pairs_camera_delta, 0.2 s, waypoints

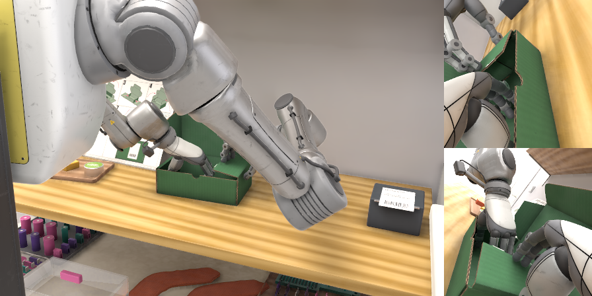R 37 48 1300, -39 74 54, -69 -63 36, 59, tips 12 12 134, 25 86 135, 6 87 135, -11 85 132. L -87 102 1343, -2 83 55, -100 3 -8, 70, tips 12 -8 134, 26 -102 134, 7 -87 135, -11 -88 132. Base. Camera 540, 3 -95 -31

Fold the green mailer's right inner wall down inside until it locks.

R: position x=-2 y=+7 z=+6 rotation rx=-5.4 ry=+2.2 rz=-7.1 grip=-17 thumb thumb_x=+0 thumb_y=+7 thumb_z=+0 index index_x=+0 index_y=-2 index_z=+0 middle middle_x=+0 middle_y=-1 middle_z=+0 ring ring_x=+0 ring_y=-1 ring_z=+0 | L: position x=+0 y=+16 z=+3 rotation rx=-0.4 ry=-0.3 rz=+0.7 grip=-16 thumb thumb_x=+3 thumb_y=-19 thumb_z=+0 index index_x=+2 index_y=+10 index_z=+2 middle middle_x=+0 middle_y=+0 middle_z=+0 ring ring_x=+0 ring_y=+0 ring_z=+0 | base forward=+0 left=+0 turn_left=+0.0
